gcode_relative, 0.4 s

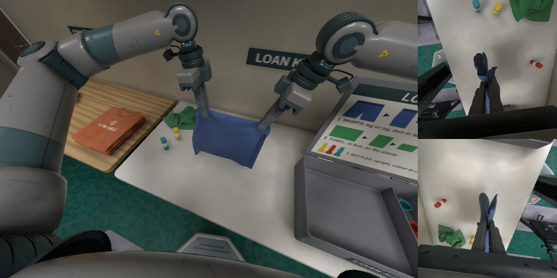R 494 -126 338, 7 29 -96, -97 25 0, 8. L 537 71 337, -5 -20 -98, 97 -25 0, 8. Base. Head 7 49. Camera 134 9 659, 65 8 -75, 12 -99 0

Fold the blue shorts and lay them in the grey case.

T1 G91 G1 X0.0 Y0.0 Z0.0 A0.0 B0.0 C0.0 S6.1
T2 G91 G1 X0.0 Y0.0 Z0.0 A0.0 B0.0 C0.0 S4.2
